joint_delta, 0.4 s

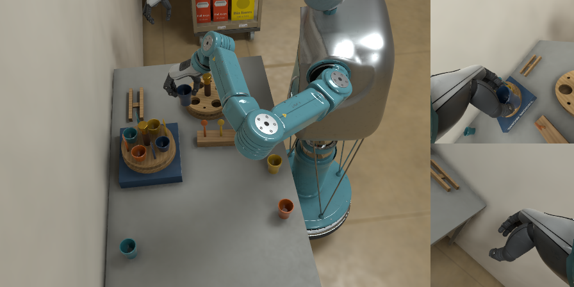R joints 87 38 -67 70 70 -65 10, 673 -255 138, -1 0 -100, 95 32 -1, 44, tips 15 17 125, 21 76 126, 5 76 125. L joints 121 54 -93 123 74 -83 71, 488 210 242, 0 0 -100, -100 -3 0, 39, tips 15 -20 124, 21 -73 126, 4 -74 125. Torso joints 276. Base. Camera 273 1056 1170, 9 -58 -81, -99 -12 -2

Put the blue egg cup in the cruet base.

R500500500501500500500501t500500500i500500500m500500501 L518282511427520401714485t501493499i500504499m500502500 B500500500
